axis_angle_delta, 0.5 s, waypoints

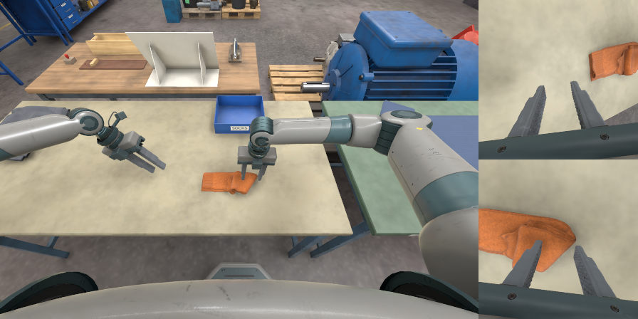R 512 -49 47, 0 7 -100, 0 -100 -7, 56. L 516 313 109, 0 -44 -90, -1 -90 44, 44. Base. Head 0 54. Camera 129 2 704, 58 0 -81, 0 -100 0

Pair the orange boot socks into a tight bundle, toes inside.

right position: 0.0 -1.0 -2.8; rotation: 1.00 0.03 0.01 5.0
left position: 0.0 0.1 0.0
base: 0.0 0.0 0.0
